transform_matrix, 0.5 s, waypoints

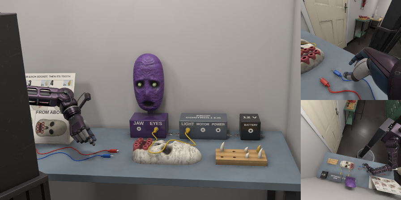R 26 -452 870, -40 -37 -84, -68 74 0, 15, tips 13 20 104, 13 58 105, 5 37 62, -8 34 56, -18 33 50. Base. Camera -968 363 1390, 63 -72 -28, -76 -65 -5
matrix: -0.617 -0.676 -0.403 0.026 -0.565 0.737 -0.370 -0.452 0.547 0.000 -0.837 0.870; gripper: 0.015; thumb: 0.013 0.020 0.104; index: 0.013 0.058 0.105; middle: 0.005 0.037 0.062; ring: -0.008 0.034 0.056; little: -0.018 0.033 0.050
base: 0.000 0.000 0.000

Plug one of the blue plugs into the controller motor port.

matrix: -0.618 -0.676 -0.401 0.025 -0.566 0.737 -0.369 -0.452 0.545 -0.001 -0.838 0.857; thumb: 0.013 0.021 0.104; index: 0.012 0.058 0.105; middle: 0.005 0.037 0.061; ring: -0.009 0.034 0.055; little: -0.018 0.033 0.049
